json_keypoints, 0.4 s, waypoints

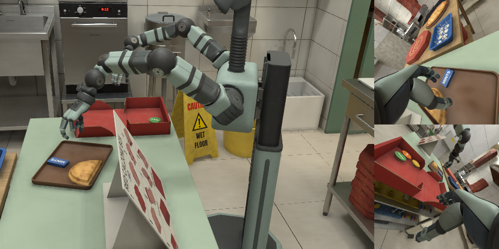R 568 -184 956, 4 20 -98, 15 97 21, 81, tips 12 -11 103, 18 89 104, 3 89 105, -11 90 102. L 593 354 962, 0 0 -100, -51 -86 0, 52, tips 13 -7 104, 20 -71 105, 5 -71 105, -8 -34 55. Base. Camera 42 1640 1674, 11 -89 -44, -99 -14 5
{"right": {"points": [563.2, -208.3, 1073.9, 560.6, -232.7, 946.1, 575.3, -135.4, 966.8], "thumb": [12.5, -10.6, 102.9], "index": [18.0, 89.3, 104.2], "middle": [3.1, 89.4, 105.3], "ring": [-10.6, 90.3, 102.3]}, "left": {"points": [593.2, 354.6, 1082.1, 575.1, 323.2, 962.2, 611.7, 385.0, 962.0], "thumb": [13.0, -6.9, 104.4], "index": [20.1, -71.2, 105.3], "middle": [5.0, -71.5, 105.3], "ring": [-8.2, -33.8, 55.1]}, "base": [0.0, 0.0, 0.000]}

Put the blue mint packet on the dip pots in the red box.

{"right": {"points": [563.6, -208.7, 1073.6, 561.0, -233.1, 945.8, 575.6, -135.7, 966.5], "thumb": [12.5, -9.8, 103.4], "index": [17.9, 89.1, 104.4], "middle": [3.2, 89.4, 105.2], "ring": [-10.6, 89.4, 102.3]}, "left": {"points": [633.7, 416.1, 1081.6, 628.3, 380.8, 961.5, 641.4, 451.2, 961.6], "thumb": [12.9, -7.3, 104.4], "index": [20.2, -71.6, 105.3], "middle": [4.9, -70.4, 105.3], "ring": [-8.2, -33.8, 55.2]}}
